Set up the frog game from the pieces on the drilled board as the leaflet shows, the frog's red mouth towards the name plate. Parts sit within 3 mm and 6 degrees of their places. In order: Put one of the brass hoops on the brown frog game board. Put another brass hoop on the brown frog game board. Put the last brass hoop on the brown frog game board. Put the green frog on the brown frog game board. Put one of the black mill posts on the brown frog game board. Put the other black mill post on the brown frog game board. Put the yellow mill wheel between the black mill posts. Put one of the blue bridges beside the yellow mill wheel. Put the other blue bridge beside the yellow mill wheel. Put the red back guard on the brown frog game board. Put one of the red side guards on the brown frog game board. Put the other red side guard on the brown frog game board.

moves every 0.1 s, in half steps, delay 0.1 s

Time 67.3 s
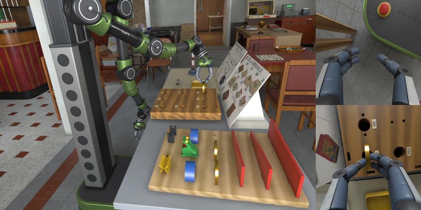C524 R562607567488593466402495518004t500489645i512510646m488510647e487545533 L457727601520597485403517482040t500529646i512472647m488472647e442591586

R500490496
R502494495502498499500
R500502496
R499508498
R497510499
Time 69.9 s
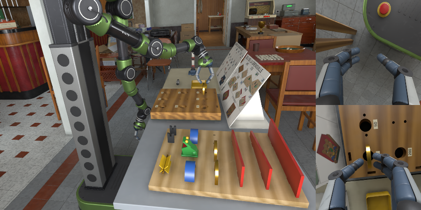C524 R563605567489594467402495518021t500480645i512518647m488519647e487546532 L457727601520597485403517482040t500529646i512472647m488472647e442591586

R484450399494502500500
R482474377494502500500
R483492366492502501500
R482500364492500501500
R482500364492500501500
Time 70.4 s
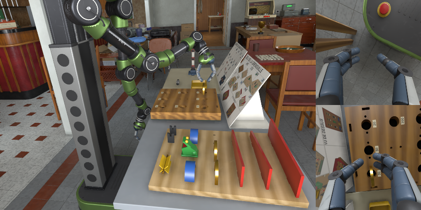C524 R561598544489593464402496518021t500480645i512518647m488519647e481562520 L457727601520597485403517482040t500529646i512472647m488472647e442591586

R481502366492500501500
R483502366492502501500
R483502366492502501500
R483500366492502501500
R483500366492500501500
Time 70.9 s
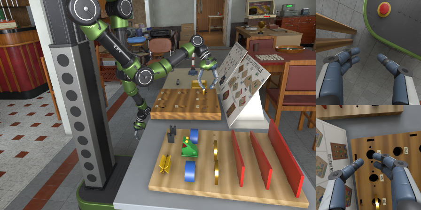C524 R557598514489590459402497519021t500480645i512518647m488519647e474574505 L457727601520597485403517482040t500529646i512472647m488472647e442591586

R481500366491500499500
R481502366491500499500
R481502366491500499500
R483502366492500501500
R483500366492502501500
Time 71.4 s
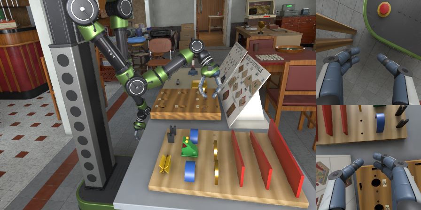C524 R554599485489588454402498519021t500480645i512518647m488519647e467581492 L457727601520597485403517482040t500529646i512472647m488472647e442591586

R483500366492502501500
R481500366491500499500
R481502366491500499500
R481502368491500499500
R483502368
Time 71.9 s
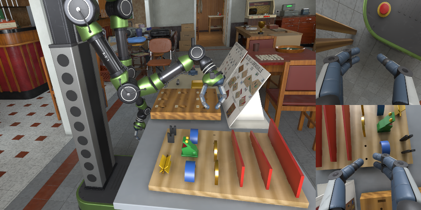C524 R551599455489585449402499520021t500480645i512518647m488519647e461584483 L457727601520597485403517482040t500529646i512472647m488472647e442591586

R484500370494500500500
R484500370492500501500
R485510390
R488528421494500500500
R490536457
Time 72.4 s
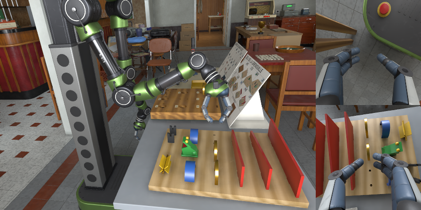C524 R548600428488583445402499520021t500480645i512518647m488519647e458585475 L457727601520597485403517482040t500529646i512472647m488472647e442591586

R495534481497500499500
R498526494
R498524501
R498518501
R498510501
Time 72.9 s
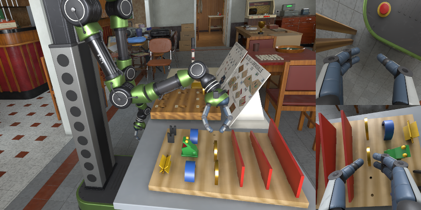C524 R547607424488582444402500521021t500480645i512518647m488519647e455586474 L457727601520597485403517482040t500529646i512472647m488472647e442591586

hold
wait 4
R499500503
hold
hold
hold
